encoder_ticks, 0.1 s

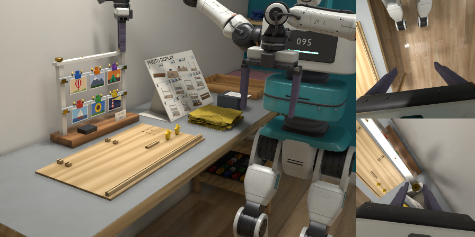R joints 25 123 -45 57 -58 94 -8, 165 -755 326, -1 -1 -100, -69 -73 1, 48. L joints 103 11 -86 85 103 -97 76, 440 -5 262, 0 0 -100, 0 100 0, 128. Torso joints 341. Base. Camera 1472 332 574, -81 -49 -31, -53 85 3
2338,3448,1531,2698,1391,3117,1955,48,3224,2168,1069,3019,3216,940,2914,128,341,0,0,2048

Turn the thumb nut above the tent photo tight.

2343,3443,1538,2693,1381,3123,1885,48,3224,2168,1069,3019,3216,940,2914,128,341,0,0,2048
